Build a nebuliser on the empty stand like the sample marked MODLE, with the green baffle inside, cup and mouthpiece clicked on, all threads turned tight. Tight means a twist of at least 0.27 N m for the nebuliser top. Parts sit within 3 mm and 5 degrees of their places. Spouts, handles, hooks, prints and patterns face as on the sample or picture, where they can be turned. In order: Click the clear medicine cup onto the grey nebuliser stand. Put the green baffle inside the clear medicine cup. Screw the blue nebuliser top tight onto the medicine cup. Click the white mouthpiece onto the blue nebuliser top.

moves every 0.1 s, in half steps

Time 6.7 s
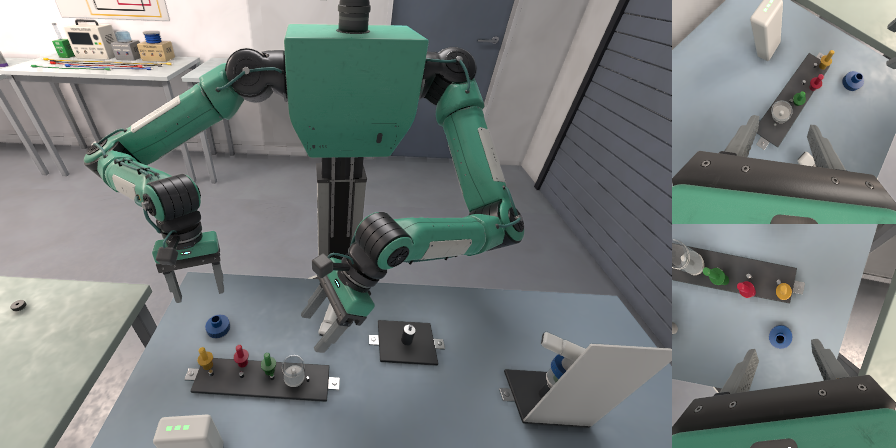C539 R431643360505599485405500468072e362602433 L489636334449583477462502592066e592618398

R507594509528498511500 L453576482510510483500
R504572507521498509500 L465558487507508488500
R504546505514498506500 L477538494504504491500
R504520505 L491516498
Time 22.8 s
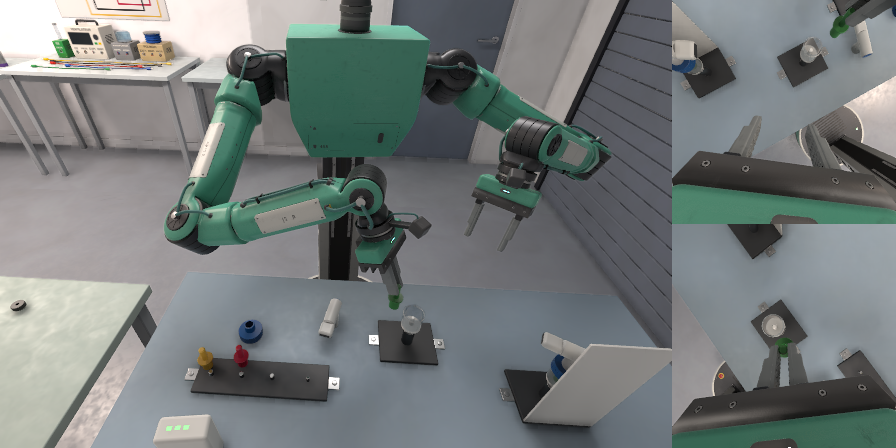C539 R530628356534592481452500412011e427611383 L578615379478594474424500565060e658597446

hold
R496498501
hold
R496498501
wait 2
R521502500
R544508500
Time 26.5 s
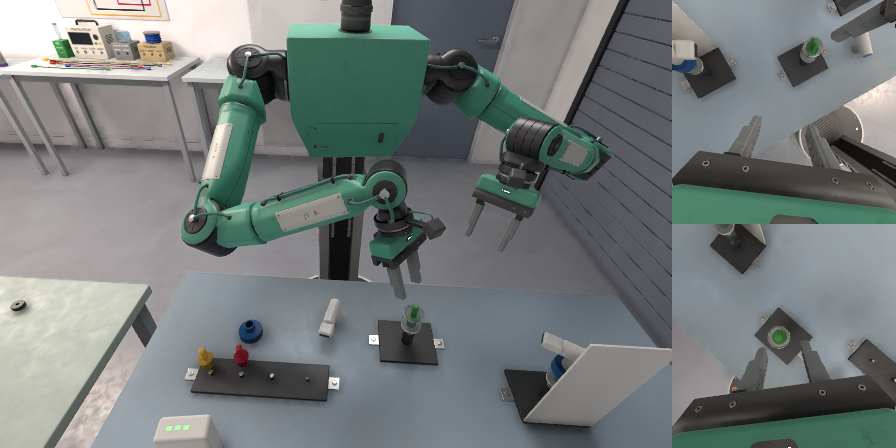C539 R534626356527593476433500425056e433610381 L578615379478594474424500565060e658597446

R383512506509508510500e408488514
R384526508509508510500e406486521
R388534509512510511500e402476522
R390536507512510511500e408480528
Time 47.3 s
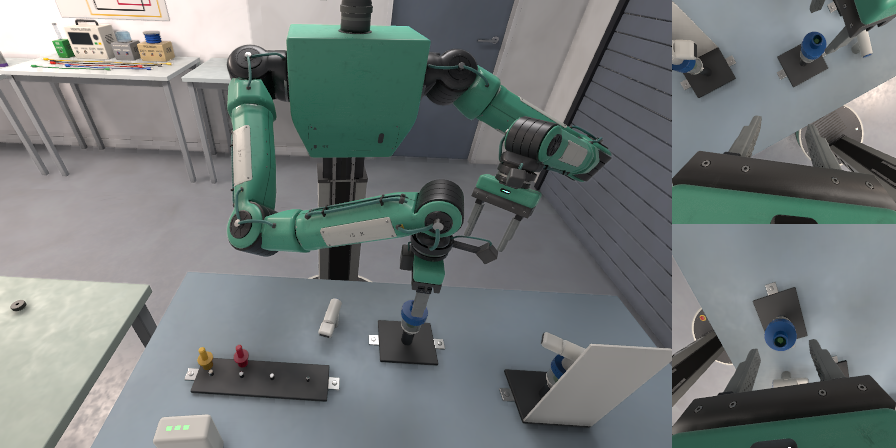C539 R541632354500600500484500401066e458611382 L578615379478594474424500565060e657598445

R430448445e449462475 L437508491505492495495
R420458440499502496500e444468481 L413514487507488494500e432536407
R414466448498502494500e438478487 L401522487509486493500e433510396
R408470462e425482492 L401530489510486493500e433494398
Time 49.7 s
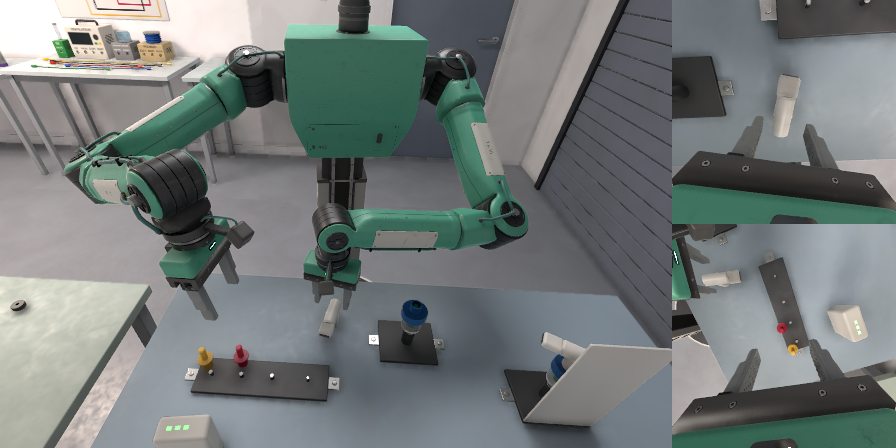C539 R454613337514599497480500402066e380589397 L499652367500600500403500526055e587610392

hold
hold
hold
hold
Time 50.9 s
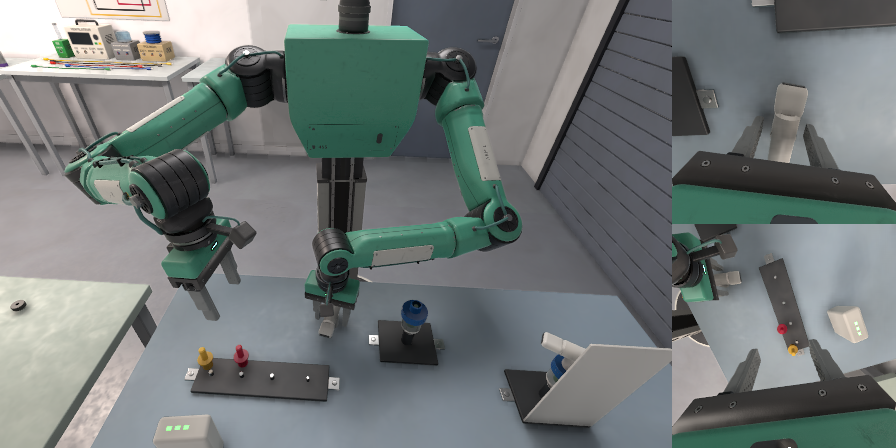C539 R455614336514599497480500402066e381589396 L499667366501600500403501526055e587615395

hold
hold
L503498503500500500467
hold
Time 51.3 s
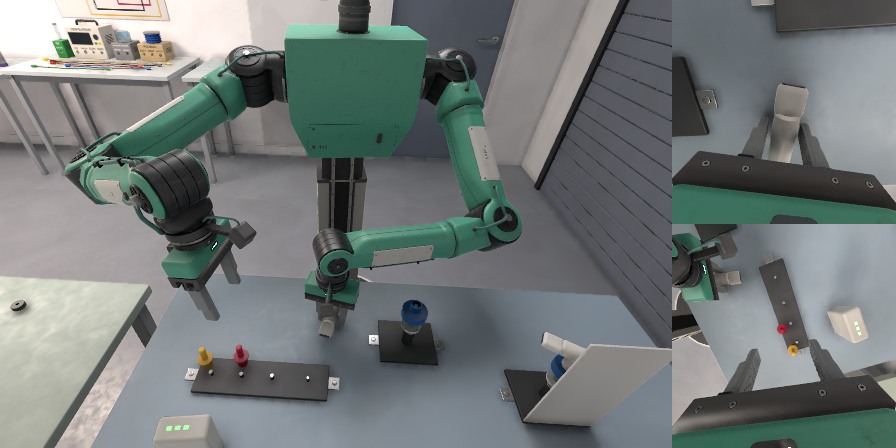C539 R455614336514599497480500402066e381589396 L499667366501600500403501526031e587615395

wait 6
L502498501
hold
hold
L504472501
L507448502500504500500
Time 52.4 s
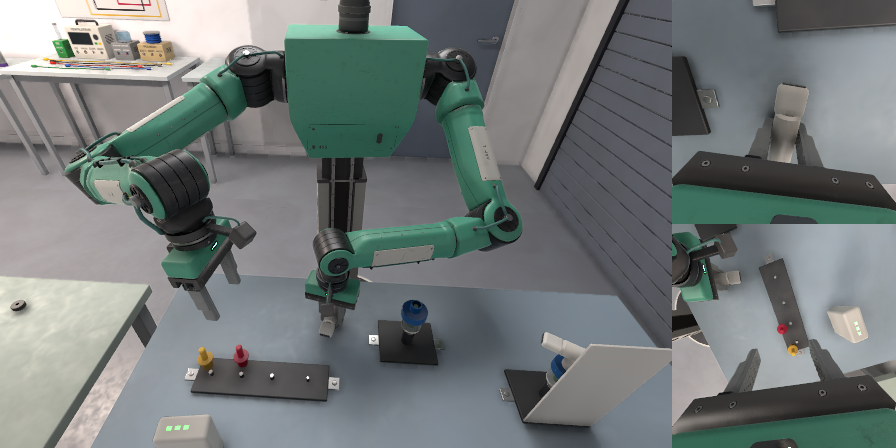C539 R455614336514599497480500402066e381589396 L500666366501600500403501526030e587615395

L517434501501516502500
L528434502501530502500
L536446502500536500500
L538460502500538500500
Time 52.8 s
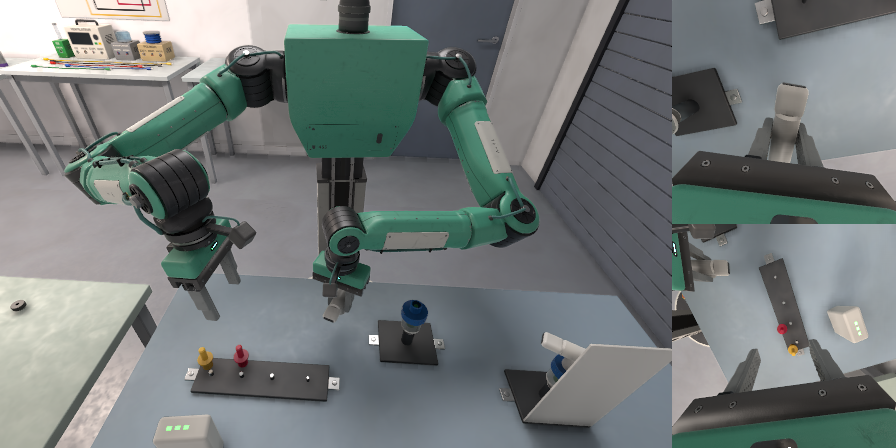C539 R455614336514599497480500402066e381589396 L505653366500600500410500543030e593608392

L538466502500540500500
L538468502500540500500
L540470501500538500500
L540472503502538499500
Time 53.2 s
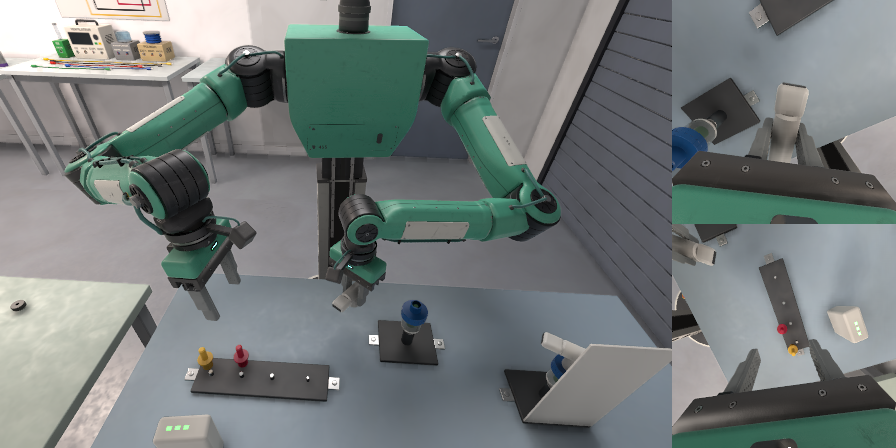C539 R455614336514599497480500402066e381589396 L512646366500600500426500567030e601602391

L542472502500538500500
L542474501500538500500
L542474501500538500500
L542472501500538500500
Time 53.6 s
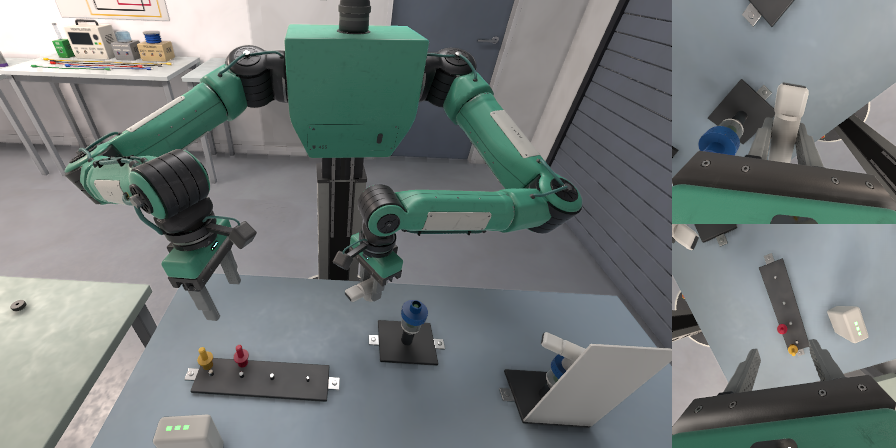C539 R455614336514599497480500402066e381589396 L521641366500600500448500585030e609596392

L542472502500538500500
L542472502500538500500
L542474502502540499500
L542476501500540500500
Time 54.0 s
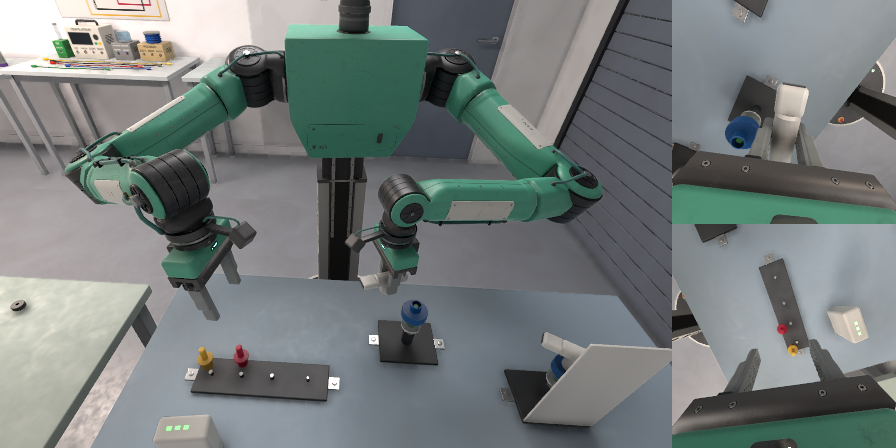C539 R455614336514599497480500402066e381589396 L530635366500600500474500597030e617591393

L542478502500538500500
L544480502500538500500
L544482502500536500500
L542486502500534500500
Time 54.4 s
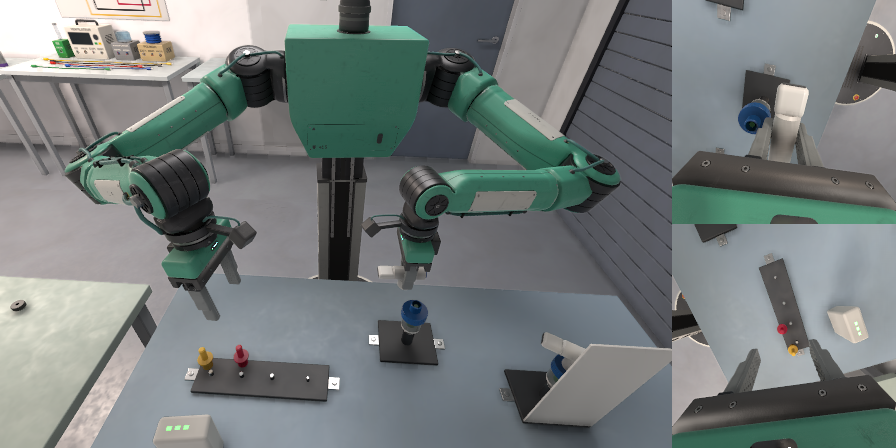C539 R455614336514599497480500402066e381589396 L537631366500600500499500600030e625586397

L534490503500528500500
L523494502500520500500
L515496500499512498500
L509498502
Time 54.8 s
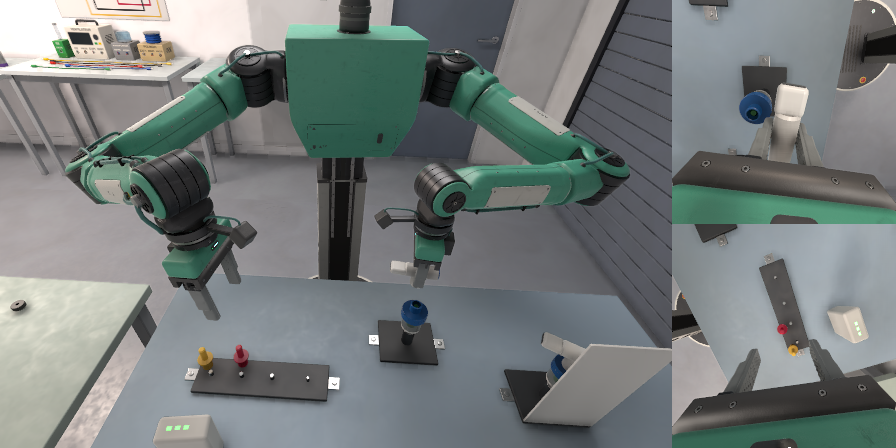C539 R455613337514599497480500402066e381589396 L544630366500600500518500598030e630584399

L505498503500502500500
hold
L501498502
hold
hold
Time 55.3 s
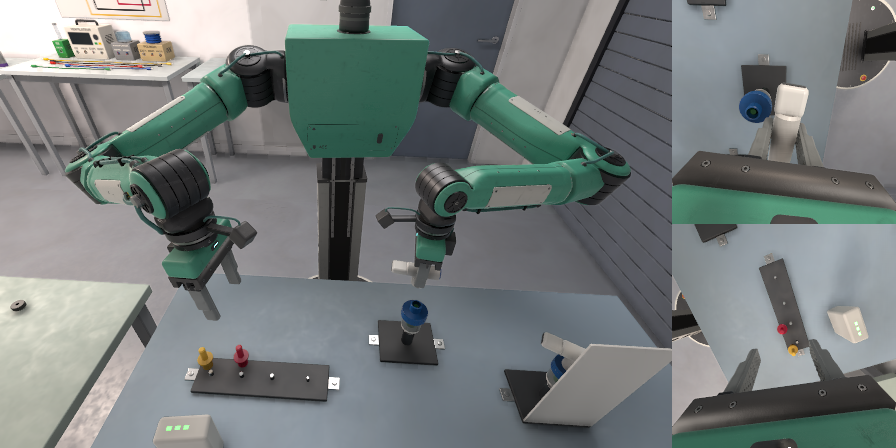C539 R455613336514599497480500402066e381589396 L544630366500600500519500598030e630584400

hold
L496502480
L492504457500502500500
L489504447
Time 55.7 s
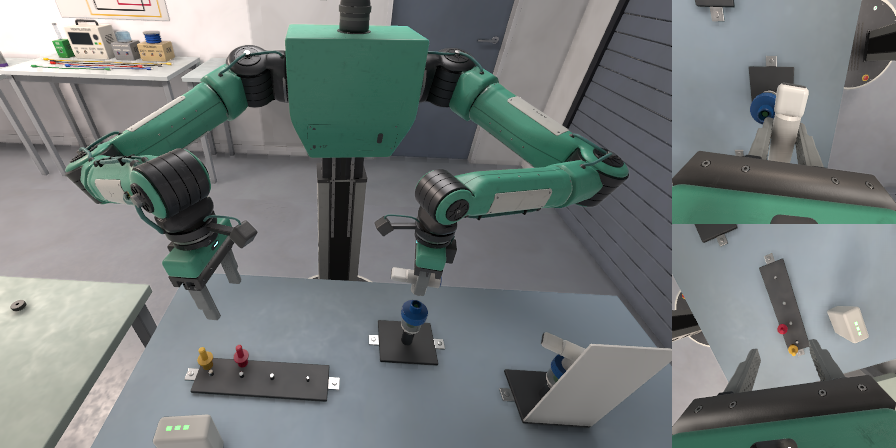C539 R455613337514599497480500402066e381589396 L543631360500600500520500598030e628584398

L490504451
L494506471
L498508492500504500500
L501510504500516500500
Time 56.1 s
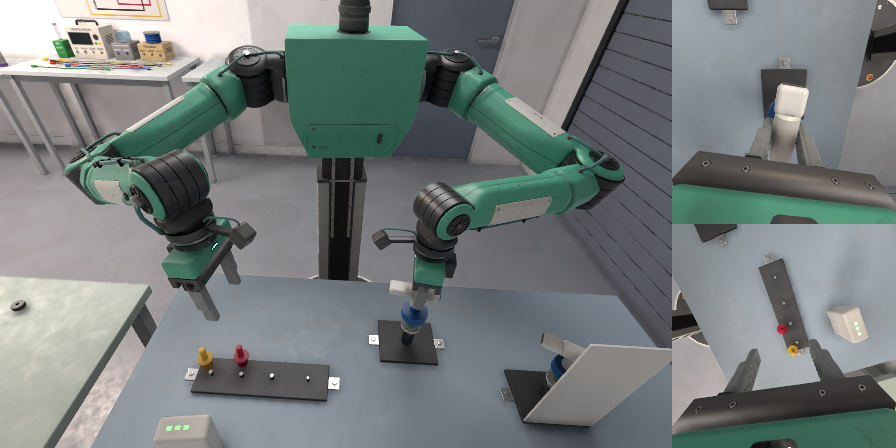C539 R455614336514599497480500402066e381589396 L542632354500600501522499598030e625584396

L501508504498530501500
L503508503500536500500
L502508501500536500500
L501512502500534500500
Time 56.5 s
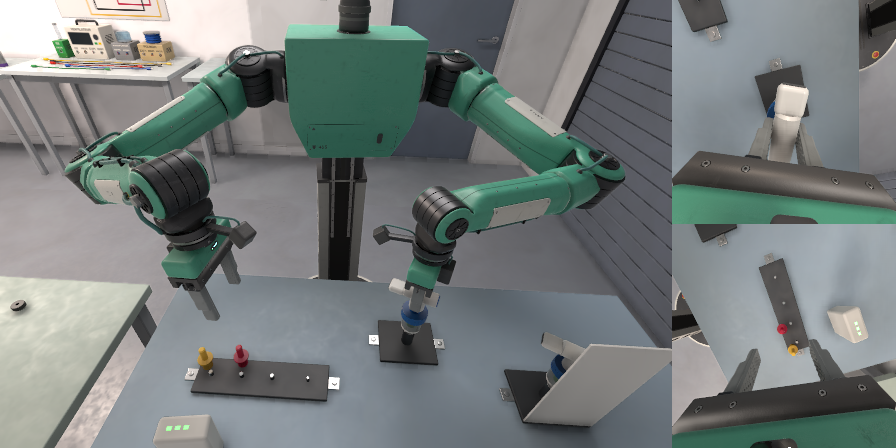C539 R455614336514599497480500402066e381589396 L542634354500600500546500589030e625584396

L501516504500528500500
L503522503500516500500
L502526501
L503526503
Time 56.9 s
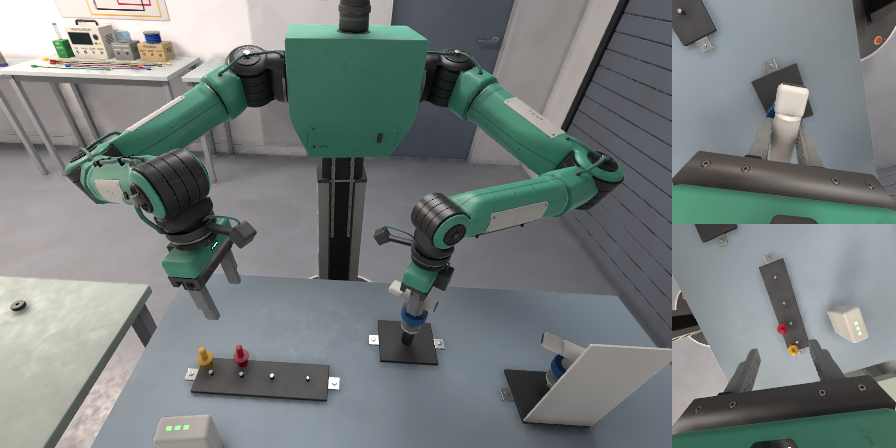C539 R455613337514599497480500402066e381589396 L542637354500600500555500583030e625585396

L503526503500500500500
L502526501
hold
hold
hold
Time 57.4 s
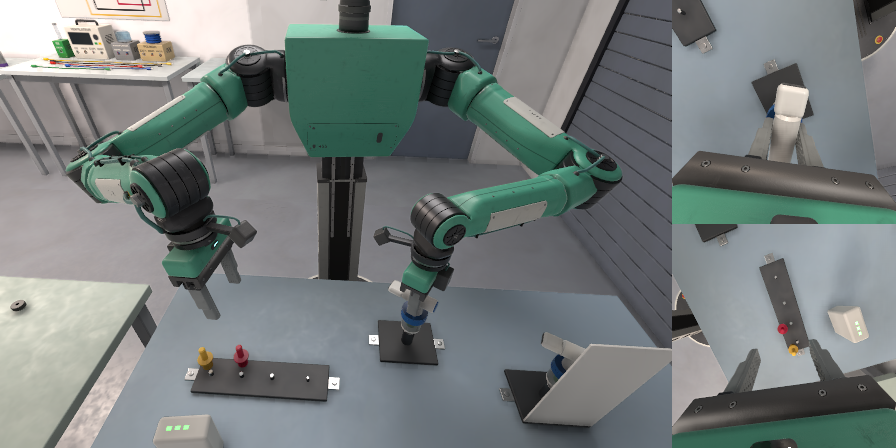C539 R455613337514599497480500402066e381589396 L542638354500600499555501583030e625585396

L503536503
L503544503
L503546503
hold
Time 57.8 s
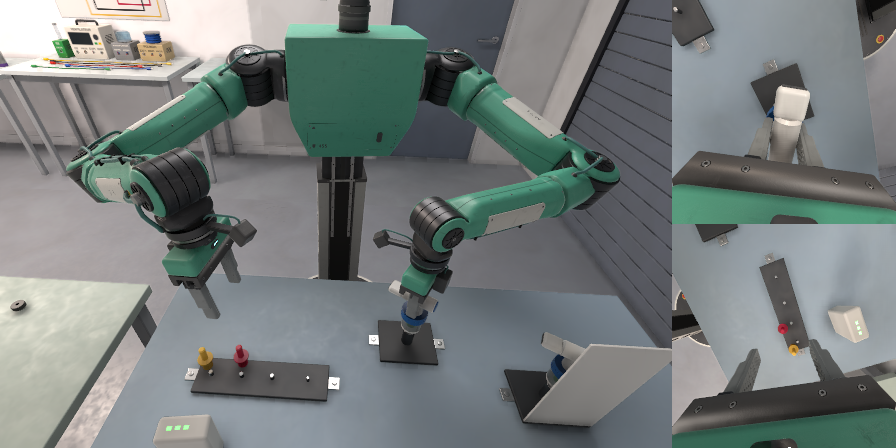C539 R455613337514599497480500402066e381589396 L542640354500600499556500583030e625586396

hold
hold
L503516503
L503506503
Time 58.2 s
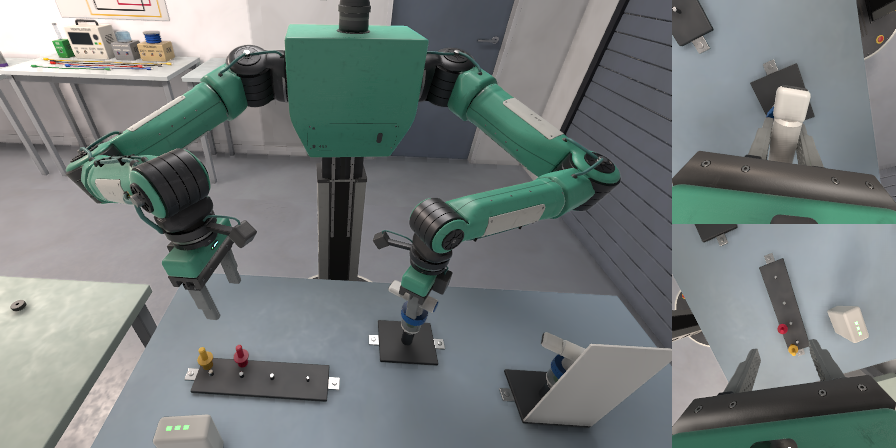C539 R455614337514599497480500402066e381589396 L542640354500600499556501583030e625586396

L502500501
L502496501
hold
hold
hold
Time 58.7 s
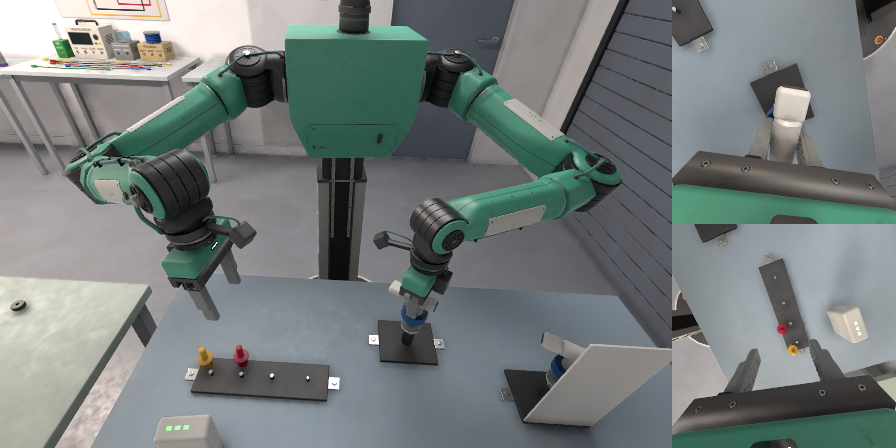C539 R455613336514599497480500402066e381589396 L542640354500600500556500583030e625586396

hold
L502496501500500500519
hold
hold
L501498504
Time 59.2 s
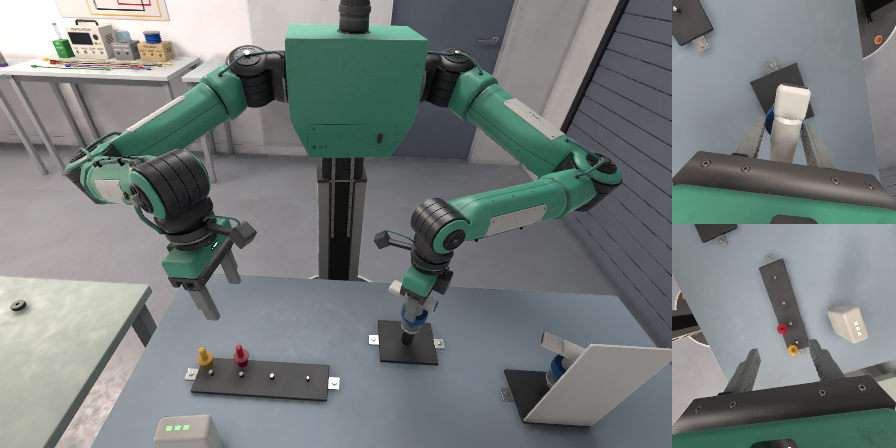C539 R455613336514599497480500402066e381589396 L542640354500600500556500583049e625586396

L501486504
L501464502
L501434502
L502410506
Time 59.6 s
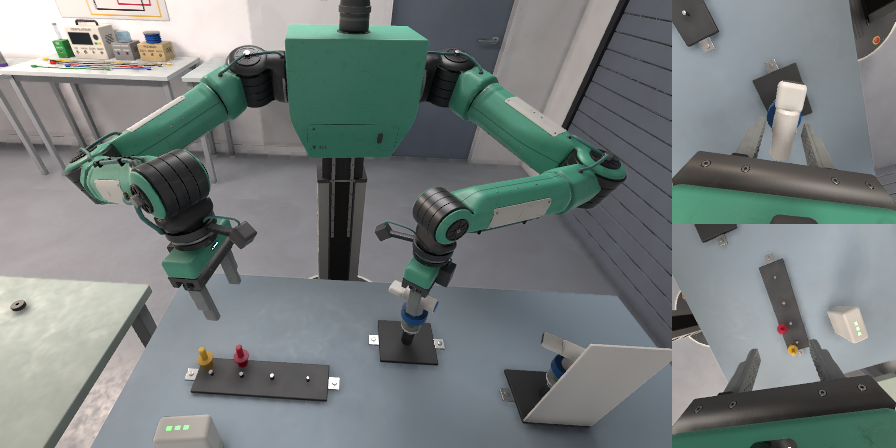C539 R455613336514599497480500402066e381589396 L542632354500600500555500583049e625582395

L504398515
L508398529
L510412537500500500511
L509436533e515454502
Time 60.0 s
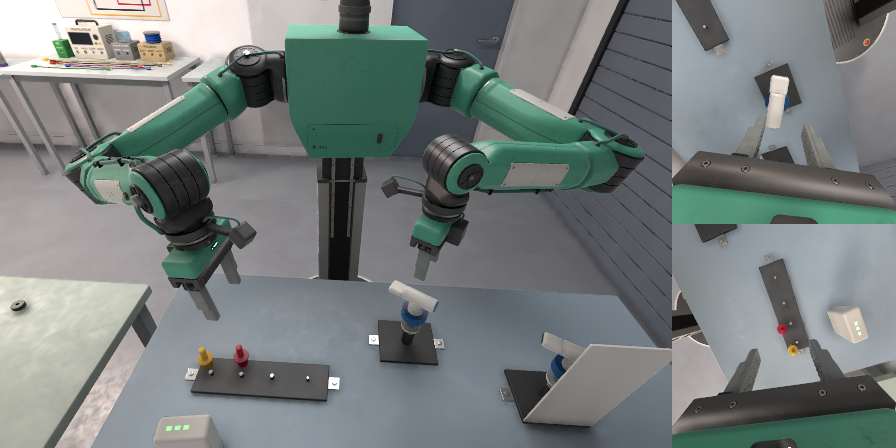C539 R455613336514599497480500402066e381589396 L543612359500600500555500583049e628573395

L506462521e508456500
L503484510
L501496504
hold
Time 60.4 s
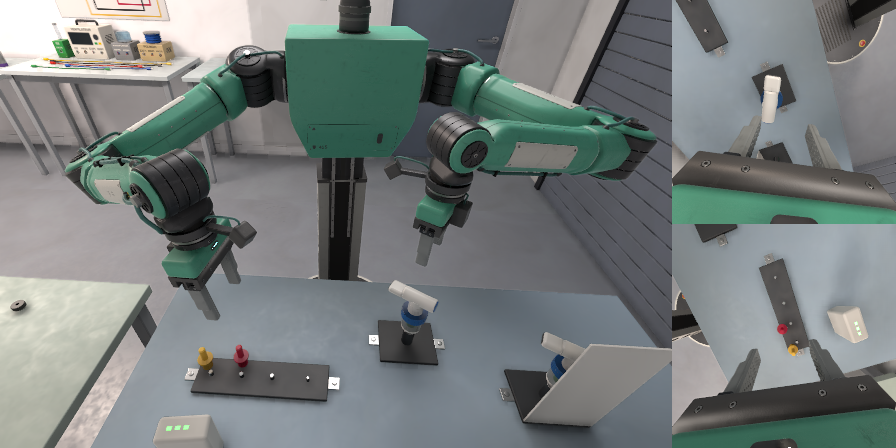C539 R455613337514599497480500402066e381589396 L544607362500600500555500583060e629567395

hold
hold
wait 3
L499500502
hold
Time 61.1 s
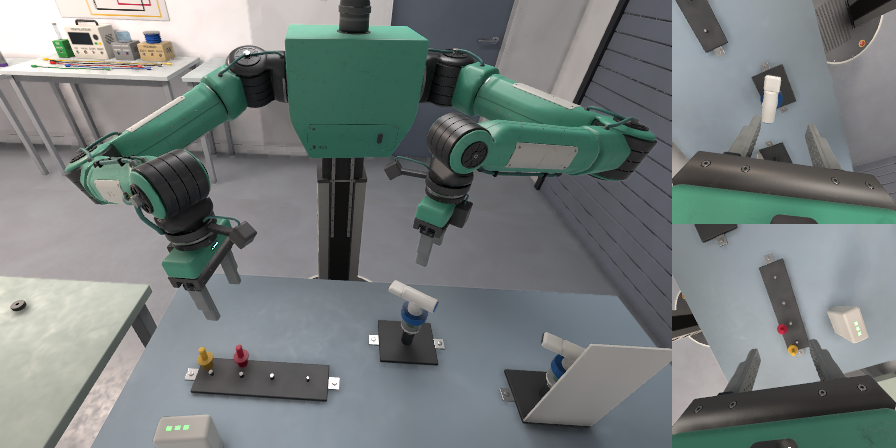C539 R455613336514599497480500402066e381589396 L544607362500600500555500583060e629567395

hold
hold
hold
hold
